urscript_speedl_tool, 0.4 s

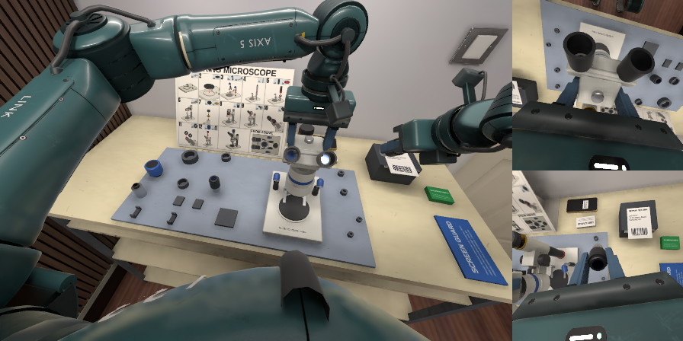R 300 269 327, 1 77 64, 100 0 -1, 30. L 106 264 318, 0 100 0, -98 0 19, 58. Base. Head 10 46. Camera 1344, 0 72 70, 100 0 0

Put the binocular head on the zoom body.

speedl(in_tool([0.000, 0.000, 0.000, 0.00, 0.00, 0.00]), a=5) # right
rq_move(255) # right
speedl(in_tool([0.000, 0.000, 0.010, 0.00, 0.00, 0.00]), a=5) # left
rq_move(144) # left
set_base([0.000, 0.000, 0.000])
set_head([0.00, 0.00])
